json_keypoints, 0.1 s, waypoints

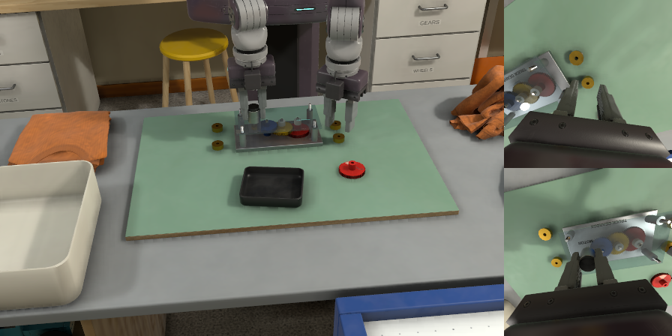R 399 -47 843, 0 0 -100, -11 99 0, 27. L 414 138 822, 0 0 -100, 49 87 0, 36. Base. Camera 1485 22 1493, -80 -6 -59, -4 100 -5
{"right": {"points": [399.7, -47.8, 962.6, 401.7, -70.6, 842.6, 396.7, -24.2, 842.7]}, "left": {"points": [414.0, 137.9, 942.5, 427.6, 162.3, 822.4, 400.1, 113.5, 822.5]}, "base": [0.0, 0.0, 0.000]}

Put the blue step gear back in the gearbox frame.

{"right": {"points": [399.4, -46.9, 961.9, 402.2, -75.0, 841.9, 396.0, -18.7, 841.9]}, "left": {"points": [413.6, 138.6, 941.8, 427.6, 163.0, 821.9, 399.6, 114.5, 821.8]}, "base": [0.4, -0.1, 0.000]}
